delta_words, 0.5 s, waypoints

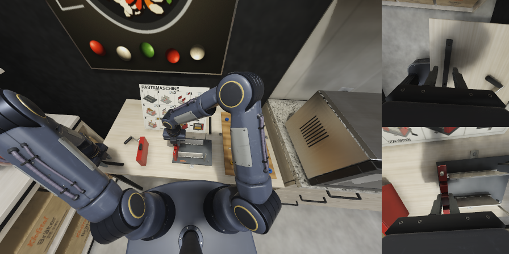R -83 653 341, 0 100 -1, 100 0 -8, 16. L -470 698 250, 0 100 0, 10 0 100, 36. Base. Head -3 55. Camera 1594, 0 82 57, 100 0 0

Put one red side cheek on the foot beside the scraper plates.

R down 2 tipaway 1 open 15 L right 1 away 1 B500500500 E500500
